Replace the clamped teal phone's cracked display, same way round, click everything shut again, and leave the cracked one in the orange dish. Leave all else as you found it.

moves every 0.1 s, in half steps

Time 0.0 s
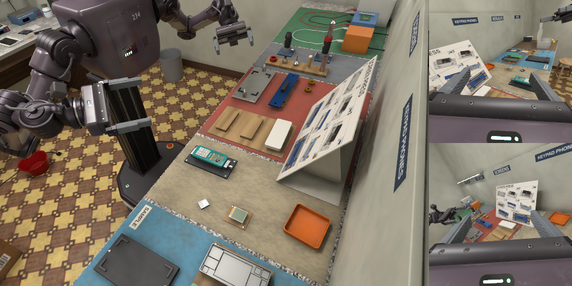C546 R453590374595507532529528408110e342632390 L510610469505507400402519496110e456638584

R498498502 L498498502
B505502500
B516508500
B528514499
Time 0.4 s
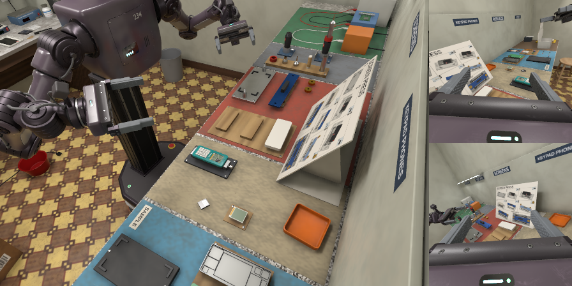C546 R456590374595506532529528408110e345632389 L513610469505507400402519496110e459638583

B534517499
B530515500
B518509500
L486494504
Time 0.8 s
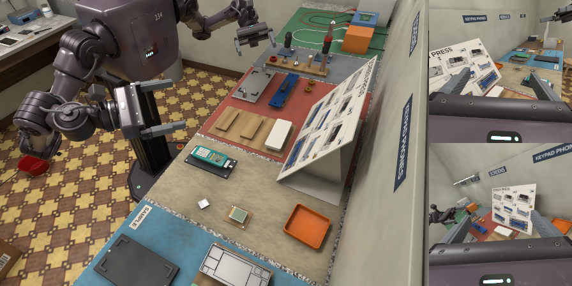C546 R472591371595508532528528408110e359632387 L529611466505507400402518496110e473638581

hold
hold
hold
hold
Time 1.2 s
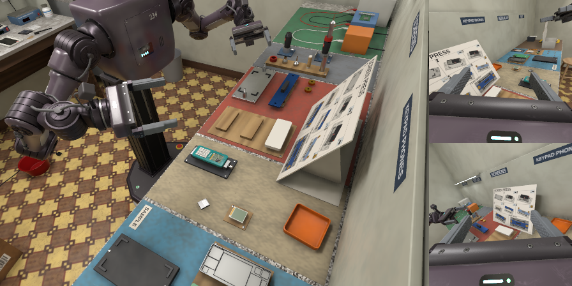C546 R469590372595507531528528408110e358632387 L526610466505507400402519496110e472638581

hold
hold
hold
hold
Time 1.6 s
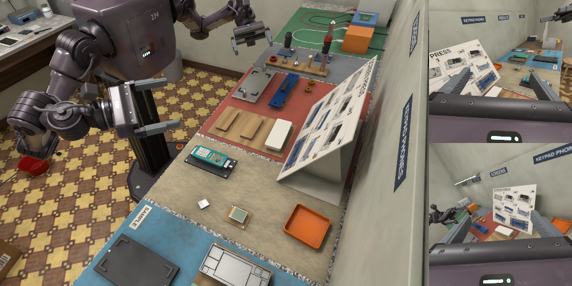C546 R469590372595507531528528408110e358632387 L526610467505507400402519496110e472638581

hold
R505512508497510512460
R510528515494518523460
R511542523493520527460
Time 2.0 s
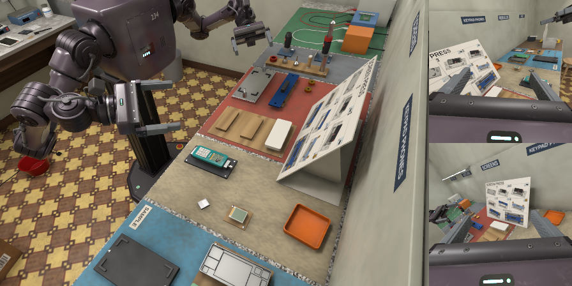C546 R471594373596518523517528406110e357631387 L527610466505507400402519496110e472638581

R515554529493520527500
R518566532495522527500
R520572534495522527469
R522574534493520529500
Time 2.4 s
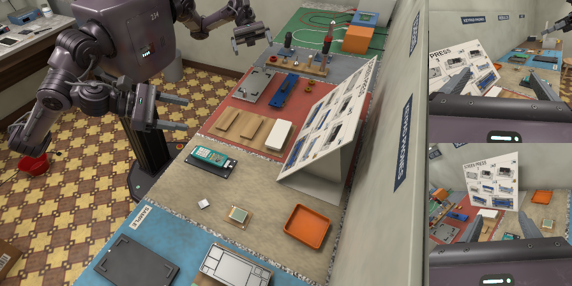C546 R475610380592539506496525403063e355629387 L527610466505507400402519496110e472638581

R520574534493520529500
R518570532495520525500
R518564532494518523500
R513556527496516521500e529432451
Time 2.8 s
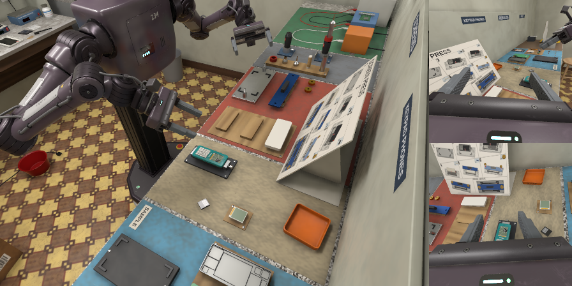C546 R480625387582556491478518404063e355615378 L527610467505507400402519496110e472638581

R510548519496514519500e548468459
R508544517498512516500
R508544519498512516500
R508540519498510514500
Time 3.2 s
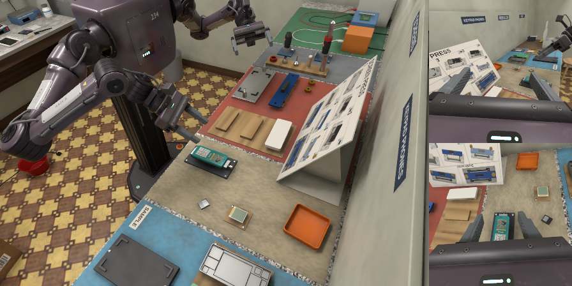C546 R482635391574565482466513407063e368615371 L527610466505507400402519496110e472638581

R510536519497508512500
R508536519498510514500e577510484
R508534519498510514500e573466472
R510526521497508512500e567434465
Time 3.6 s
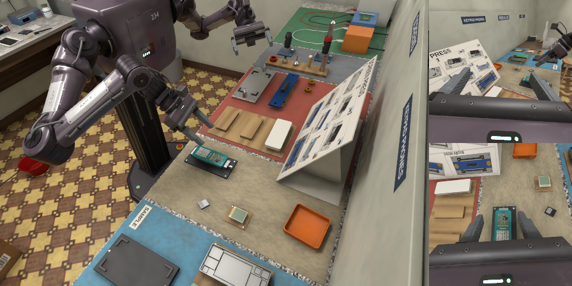C546 R485643395565572476459507409063e384616367 L527610467505507400402518496110e472638581

R504524514497508512500e559416469
R501522512497508512500e558414476
R503520510499508512500e561414487
R500520504497508510500e551424490
